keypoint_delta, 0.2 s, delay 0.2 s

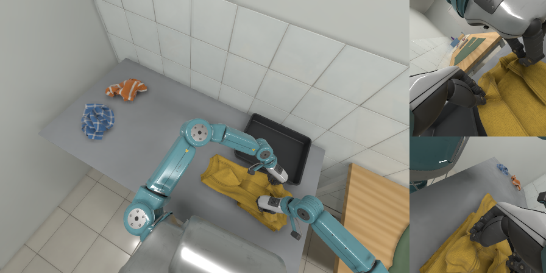R 309 824 106, 12 99 -7, -86 14 49, 0, tips 14 38 124, 21 49 125, 4 48 124. L 375 826 223, 11 99 -7, -86 13 49, 0, tips 14 -37 126, 21 -49 125, 6 -52 127. Base. Camera 1692, 6 88 47, 100 -7 0

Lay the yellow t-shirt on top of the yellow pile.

R499498501502500498502500498t506538480i497475486m501489493 L499498501503500498503500498t506458477i496526486m499515491 B500500500
